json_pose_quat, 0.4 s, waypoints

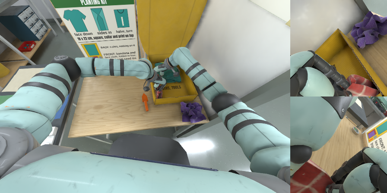R 535 -16 916, 0 0 -100, 13 99 0, 1, tips 13 29 105, 17 43 105, 4 42 105. L 448 -34 914, -1 0 -100, -34 94 0, 0, tips 12 -25 104, 18 -38 104, 3 -39 105. Base. Head 7 55. Camera 101 9 1411, 50 7 -86, 12 -99 -1
{"right": {"position": [0.535, -0.016, 0.916], "rotation": [0.001, -0.067, -0.998, 0.002], "gripper": 0.001, "thumb": [0.013, 0.029, 0.105], "index": [0.017, 0.043, 0.105], "middle": [0.004, 0.042, 0.105]}, "left": {"position": [0.448, -0.034, 0.914], "rotation": [0.003, 0.171, -0.985, -0.001], "gripper": 0.000, "thumb": [0.012, -0.025, 0.104], "index": [0.018, -0.038, 0.104], "middle": [0.003, -0.039, 0.105]}, "base": [0.000, 0.000, 0.000], "head": [0.116, 0.968]}

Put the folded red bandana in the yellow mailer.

{"right": {"position": [0.554, -0.104, 0.836], "gripper": 0.000, "thumb": [0.013, 0.041, 0.101], "index": [0.017, 0.035, 0.102], "middle": [0.004, 0.039, 0.103]}, "left": {"position": [0.466, -0.122, 0.835], "rotation": [0.002, 0.171, -0.985, -0.001], "thumb": [0.014, -0.036, 0.101], "index": [0.017, -0.032, 0.101], "middle": [0.004, -0.035, 0.104]}}
